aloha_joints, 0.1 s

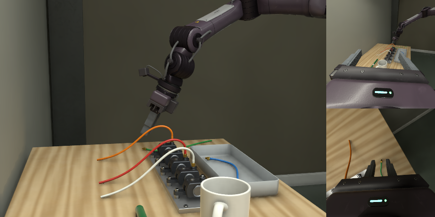R joints 97 62 -119 92 -49 -16 148, 578 -395 61, 41 -14 -90, -50 -86 -9, 30. L joints 39 93 -57 95 11 67 -106, 500 337 318, 35 -93 -7, -93 -34 -16, 110. Torso joints 775. Base. Camera 844 664 333, -28 -94 -19, -96 28 1
[0.677, 1.631, -0.993, 1.661, 0.188, 1.161, -1.850, 1.00, 1.692, 1.076, -2.085, 1.597, -0.859, -0.286, 2.590, 0.28, 0.775, 0.000, 0.000, 0.000]

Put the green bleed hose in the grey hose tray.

[0.678, 1.629, -0.992, 1.660, 0.185, 1.161, -1.853, 1.00, 1.738, 1.105, -2.061, 1.638, -0.928, -0.283, 2.601, 0.28, 0.775, 0.000, 0.000, 0.000]
